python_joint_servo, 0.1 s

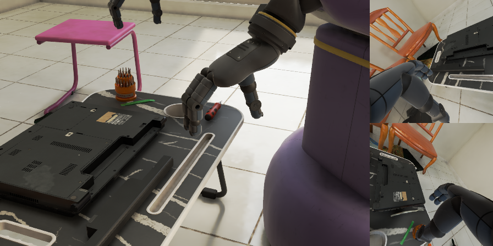R joints -4 28 10 128 22 -62 14, 465 -356 469, 0 2 -100, 100 -4 0, 70, tips 17 -2 105, 26 83 107, 7 83 107. L joints 28 16 -55 113 -20 -81 58, 472 58 421, 0 0 -100, -100 0 0, 83, tips 17 11 104, 26 -92 107, 7 -92 107. Torso joints 35. Camera 749 557 693, -35 -82 -44, -92 40 0
right.servo_j([-0.064, 0.493, 0.177, 2.237, 0.387, -1.085, 0.244])
right.gripper.move(0.070)
right.move_thumb(0.017, -0.002, 0.105)
right.move_index(0.026, 0.083, 0.107)
right.move_middle(0.007, 0.083, 0.107)
left.servo_j([0.494, 0.279, -0.968, 1.966, -0.350, -1.408, 1.012])
left.gripper.move(0.083)
left.move_thumb(0.017, 0.011, 0.104)
left.move_index(0.026, -0.092, 0.107)
left.move_middle(0.007, -0.092, 0.107)
torso.move(0.035)

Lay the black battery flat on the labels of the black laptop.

right.servo_j([0.024, 0.341, 0.057, 2.216, 0.175, -1.134, 0.334])
right.gripper.move(0.062)
right.move_thumb(0.017, 0.002, 0.105)
right.move_index(0.026, 0.079, 0.107)
right.move_middle(0.007, 0.079, 0.107)
left.servo_j([0.466, 0.344, -0.939, 2.038, -0.325, -1.406, 1.000])
